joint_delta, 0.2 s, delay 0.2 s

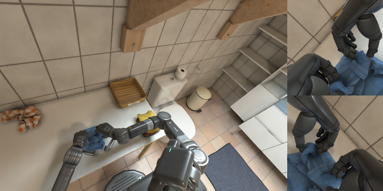R joints 70 13 -84 109 22 -75 69, 455 107 55, 19 12 -97, 87 45 22, 25, tips 15 27 125, 21 67 125, 4 67 125, -12 67 121, -27 69 110. L joints 22 47 -21 125 43 -64 16, 459 199 54, 20 -11 -97, -86 45 -23, 25, tips 15 -27 124, 21 -67 125, 4 -67 125, -12 -67 122, -28 -69 109. Torso joints 248. Base. Camera 90 235 994, 45 -47 -76, -48 -84 23

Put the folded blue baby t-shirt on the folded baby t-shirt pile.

R522481533441626495447508t500497500i500504500m500504500r500504500l500504500 L592478460450558393504509t500505500i500496500m500496500r500496500l500496500 B500500500
